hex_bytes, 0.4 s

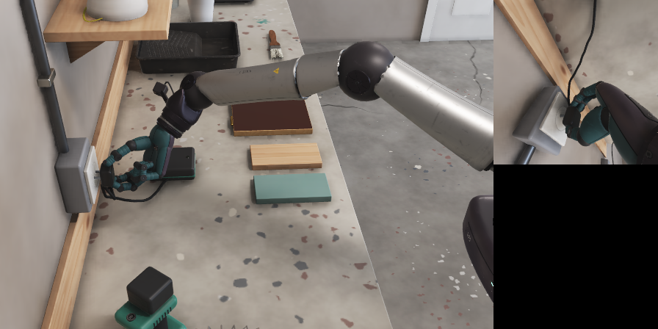R -265 686 867, -82 5 -57, 6 100 1, 34, tips 13 22 124, 23 71 125, 6 72 125, -10 43 56, -22 42 51. Camera 875, 0 61 79, 100 -1 0

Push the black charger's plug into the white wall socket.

8527EF8A28007FF800CE281B8187FD8087E67FF7FA7E37F7800800800800800800
